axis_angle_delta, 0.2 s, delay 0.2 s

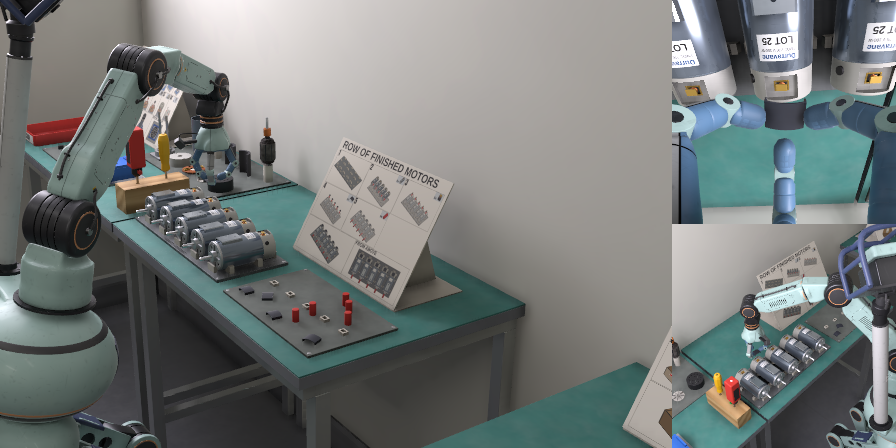R 458 319 919, -1 -1 -100, 56 83 -1, 29, tips 0 -24 133, 21 14 133, -15 9 130. Base. Camera -571 -1835 1722, 51 78 -36, 84 -55 0

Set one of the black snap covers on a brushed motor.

position: -0.1 8.3 -0.9; rotation: 0.14 -0.02 0.99 3.7; gripper: 1.4; thumb: 0.0 0.4 -0.2; index: -0.4 -0.6 -0.3; middle: -0.1 -0.1 0.0
base: 0.0 0.0 0.0
